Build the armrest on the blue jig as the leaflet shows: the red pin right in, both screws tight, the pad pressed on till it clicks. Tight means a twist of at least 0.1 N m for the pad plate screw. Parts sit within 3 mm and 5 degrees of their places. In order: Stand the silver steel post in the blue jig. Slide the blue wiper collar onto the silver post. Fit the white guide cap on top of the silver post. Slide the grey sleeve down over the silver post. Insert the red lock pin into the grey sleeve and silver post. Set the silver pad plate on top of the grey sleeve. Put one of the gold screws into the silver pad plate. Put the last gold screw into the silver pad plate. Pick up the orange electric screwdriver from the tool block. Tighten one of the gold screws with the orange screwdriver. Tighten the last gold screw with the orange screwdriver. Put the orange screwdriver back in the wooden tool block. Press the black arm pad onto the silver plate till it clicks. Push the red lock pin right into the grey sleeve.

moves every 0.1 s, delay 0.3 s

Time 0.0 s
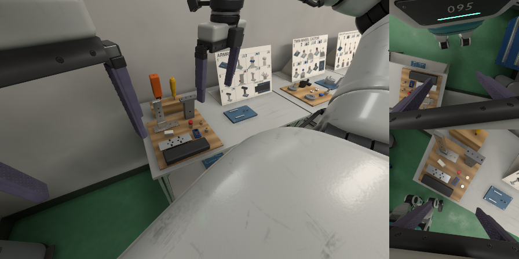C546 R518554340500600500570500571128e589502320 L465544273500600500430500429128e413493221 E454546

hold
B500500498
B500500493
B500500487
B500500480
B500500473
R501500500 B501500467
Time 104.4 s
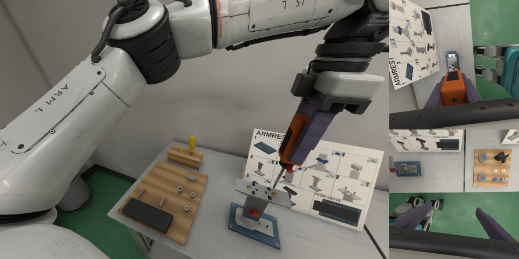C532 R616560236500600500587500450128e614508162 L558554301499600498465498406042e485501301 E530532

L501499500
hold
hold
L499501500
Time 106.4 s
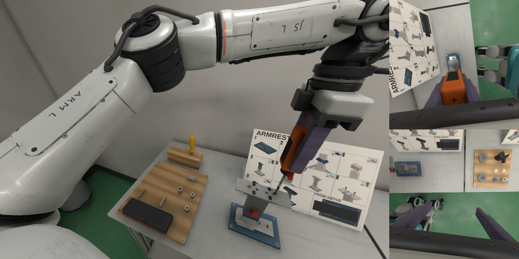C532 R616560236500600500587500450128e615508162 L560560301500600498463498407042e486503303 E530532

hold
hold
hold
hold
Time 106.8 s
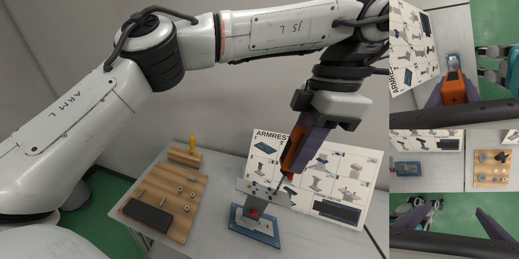C532 R616560236500600500587500450128e615508162 L560560301500600498463498407042e486504303 E530532

L500506500
hold
hold
L499506500
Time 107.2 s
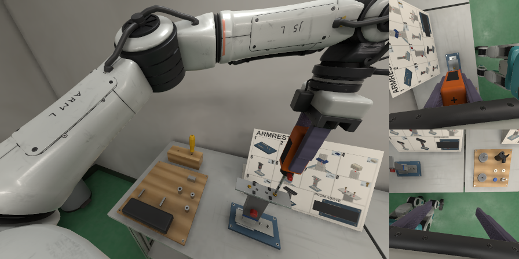C532 R616560236500600500587500450128e615508162 L560560301500600498463498407042e486504303 E530532

hold
hold
L500506500
hold
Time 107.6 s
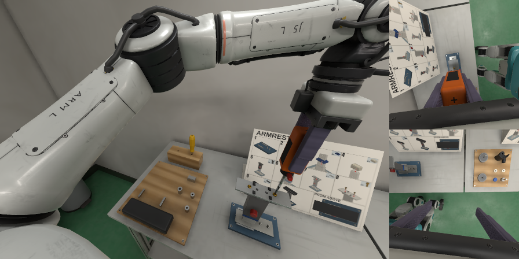C532 R616560236500600500587500450128e615508162 L560560301500600498463498407042e486504303 E530532

hold
hold
L499506500
hold
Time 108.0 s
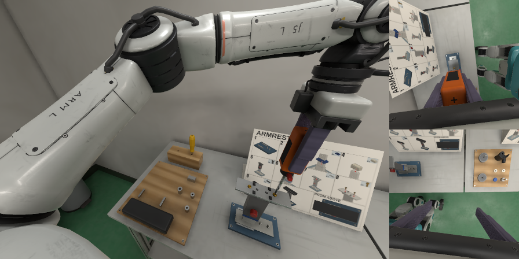C532 R616560236500600500587500450128e615508162 L560560301500600498463498407042e486504303 E530532

L500506500
L500506500
L500506500
hold
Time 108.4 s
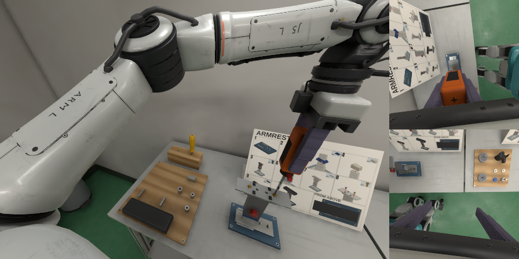C532 R616560236500600500587500450128e615508162 L560560301500600498463498407042e485504304 E530532

hold
hold
L500507500
hold
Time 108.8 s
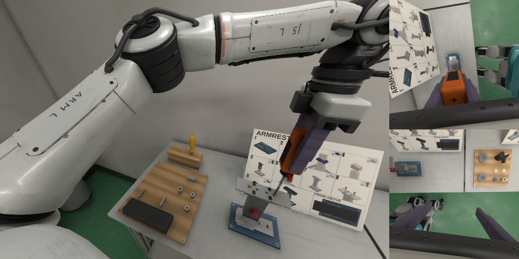C532 R616560236500600500587500450128e615508162 L560561301500600498463498407042e486504304 E530532

L500506500
hold
hold
L499504500501495499500
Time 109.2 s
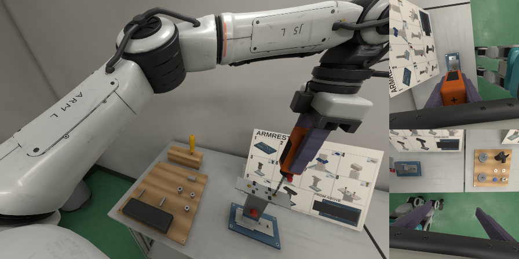C532 R616560236500600500587500450128e615508162 L560561301499600497465497407042e486504303 E530532

L499503501501489499500
L500501501500491500500
L500497500
L500491500
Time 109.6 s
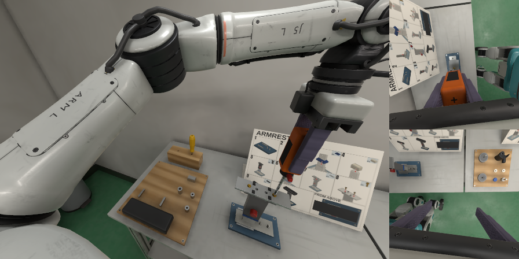C532 R616560236500600500587500450128e615508162 L560561301500600498468498405042e486504303 E530532

L499485499
L494479494
L487477491500501500500
L472479492500502500500
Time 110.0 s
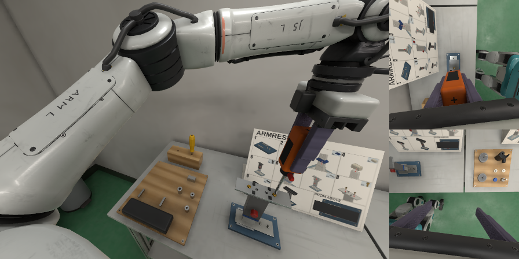C532 R616560236500600500587500450128e614508162 L560559301500600498476498403042e485503303 E530532

L459485498500502500500
L458496515500502500500
L463507533500502500500
L468513542e467509518
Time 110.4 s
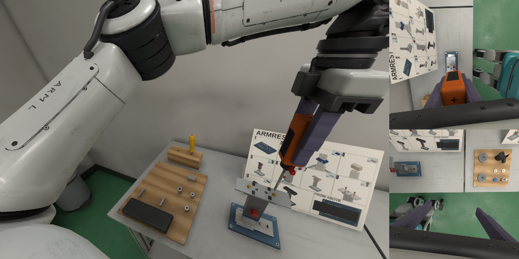C532 R616560236500600500587500450128e614508162 L553550299500600498474499403042e479498303 E530532

L469514543500501501500e470510515
L469513542500502501500e472512513
L470514542500502500500e474514512
L470514543501501500500e475513510
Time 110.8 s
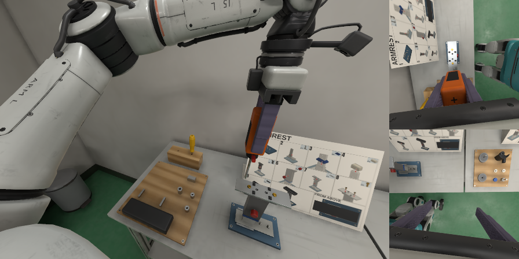C532 R616560236500600500587500450128e615508162 L537552310501600499472499404042e462499311 E530532

L470513542501502500500e477513508
L470513542e479513507
L469513542501501500500e481512506
L469513542501501500500e483511505
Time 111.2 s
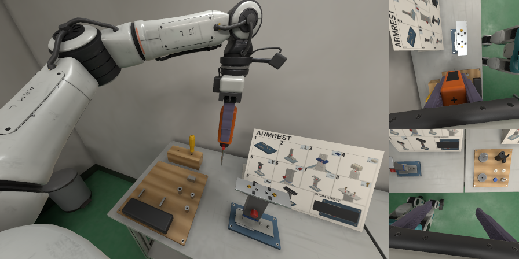C532 R616560236500600500587500450128e615508162 L523559330501600499469499405042e450505317 E530532

L470513542501502500500
L471513542
L470514543501501501500
L470514543501502501500
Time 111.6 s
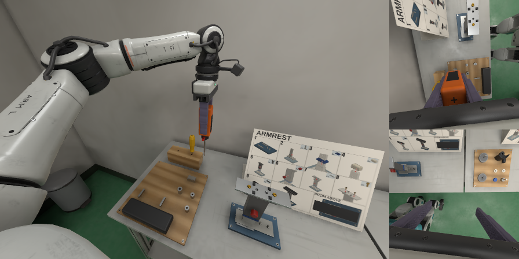C532 R616560236500600500587500450128e615508162 L510565349501600499467500406042e441511320 E530532

L470513542
L470513542501501500500
L471515541501502500500
L476523536
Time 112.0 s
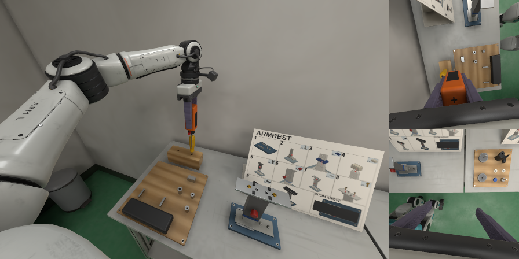C532 R616560236500600500587500450128e615508162 L497572368501600499464500407042e438517322 E530532

L482530529501501500500
L490529517501502500500
L497522507
L500511501
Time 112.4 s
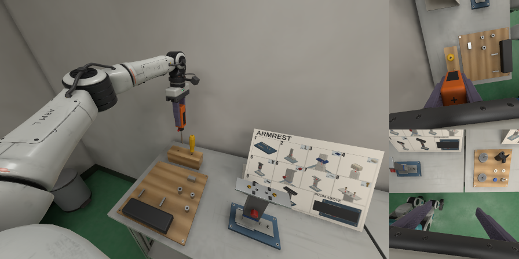C532 R616560236500600500587500450128e615508162 L484580385501600499462500407042e442523324 E530532

hold
hold
hold
L500499500
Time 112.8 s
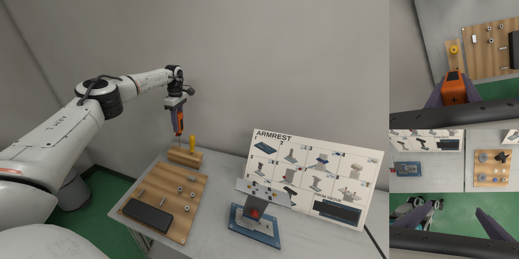C532 R616560236500600500587500450128e615508162 L481590390501600500461500408042e443528325 E530532

hold
L498502497500499500500
L495505494500498500500
L494506493500498500500
L495505494
L497506497500499500500
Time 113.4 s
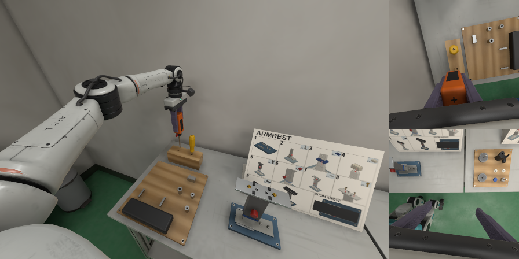C532 R616560236500600500587500450128e615508162 L481591390501600500461500408042e441528325 E530532

L499507499
L500510500
L500514500
L500518500e500503501
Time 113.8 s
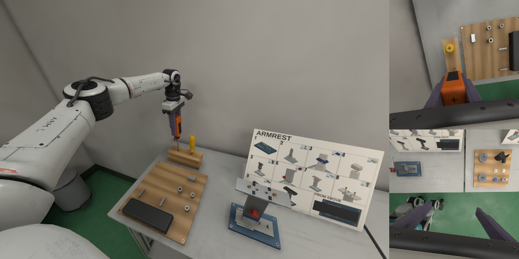C532 R616560236500600500587500450128e615508162 L478594388501600500463501407042e436529325 E530532

L500520500e500504501
L501518500
L501516500
L500512500
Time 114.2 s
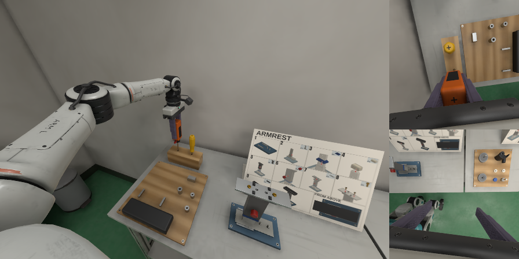C532 R616560236500600500587500450128e615508162 L478601388501600500464500407042e436531325 E530532

L500508500
L500504500
hold
L501500500
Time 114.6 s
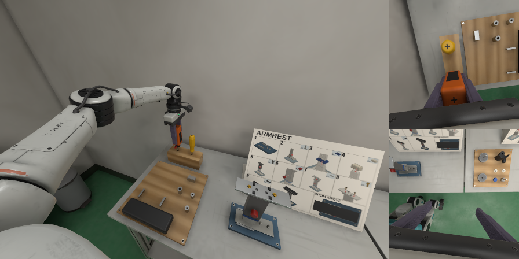C532 R616560236500600500587500450128e615508162 L478608388501600500464500407042e436534325 E530532

hold
L500501500500500500516
hold
L500501500
